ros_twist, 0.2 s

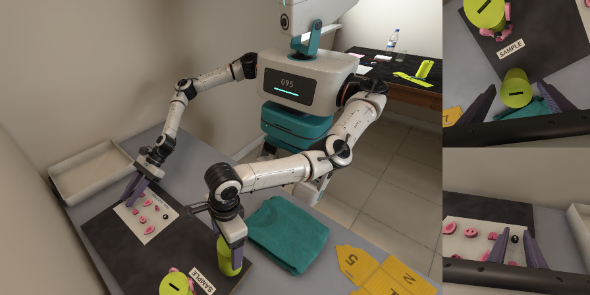R 734 -276 44, 84 3 -54, 3 -100 0, 32. L 638 155 122, 0 0 -100, -31 -95 0, 95. Base. Camera 848 382 715, -54 -57 -62, -70 71 -5

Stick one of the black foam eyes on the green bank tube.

right_twist: {linear: {x: 0.000, y: 0.000, z: -0.023}, angular: {x: 0.00, y: 0.00, z: 0.00}}
right_gripper: {position: 0.032}
left_twist: {linear: {x: 0.003, y: 0.002, z: -0.132}, angular: {x: 0.04, y: 0.04, z: 0.00}}
left_gripper: {position: 0.095}
cmd_vel: {linear: {x: 0.000, y: 0.000}, angular: {z: 0.00}}
